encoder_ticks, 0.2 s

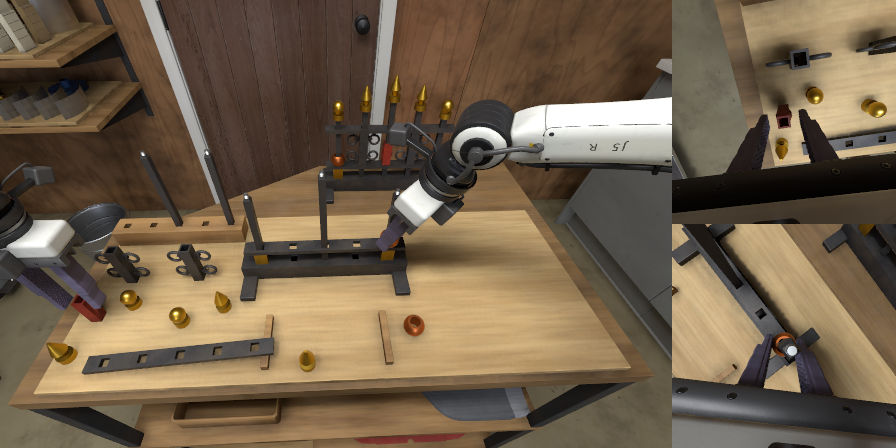R joints 102 40 -113 102 -90 54 18, 524 -125 105, 25 24 -94, 70 -72 -1, 34. L joints 88 71 -97 98 -92 81 27, 442 408 72, 0 1 -100, -2 -100 -1, 45. Torso joints 361. Base. Head -3 46. Camera 151 -4 532, 69 -4 -72, -5 -100 0
3209,2501,764,3205,1027,2662,2251,34,3044,2851,947,3164,998,2974,2350,45,361,0,0,2048,2014,2570

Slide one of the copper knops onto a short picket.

3209,2501,764,3205,1027,2662,2251,48,3043,2853,949,3161,1003,2972,2345,5,361,0,0,2048,2015,2570
